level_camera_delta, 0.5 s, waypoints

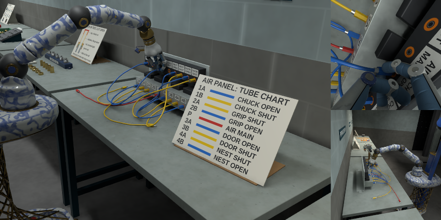R -23 417 1695, 31 92 23, 75 -39 54, 18, tips 0 27 99, 5 -2 139, -18 0 146. Base. Camera 609, 1 36 93, 100 -2 0

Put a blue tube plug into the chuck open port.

R500500500500500500517t500501503i515509504m493507500 B500500500
